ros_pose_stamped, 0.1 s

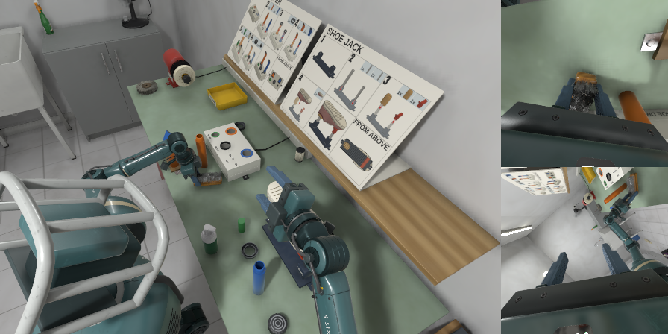R 415 60 1238, 0 99 -16, -39 -15 -91, 65. L 357 506 830, 21 -7 -98, 33 94 1, 36. Base. Camera 188 -309 1749, 31 62 -72, 90 -44 0
right_pose: {position: {x: 0.4149, y: 0.0597, z: 1.2384}, orientation: {x: -0.747, y: 0.150, z: 0.128, w: 0.635}}
right_gripper: {position: 0.0650}
left_pose: {position: {x: 0.3571, y: 0.5059, z: 0.8298}, orientation: {x: 0.167, y: 0.980, z: -0.016, w: 0.111}}
left_gripper: {position: 0.0360}
base: {forward: 0.0000, left: 0.0000, turn_left: 0.000}

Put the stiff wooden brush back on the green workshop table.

right_pose: {position: {x: 0.4147, y: 0.0598, z: 1.2382}, orientation: {x: -0.747, y: 0.150, z: 0.128, w: 0.636}}
left_pose: {position: {x: 0.3575, y: 0.5058, z: 0.8208}, orientation: {x: 0.168, y: 0.979, z: -0.015, w: 0.112}}
left_gripper: {position: 0.0000}
base: {forward: 0.0000, left: -0.0001, turn_left: 0.000}
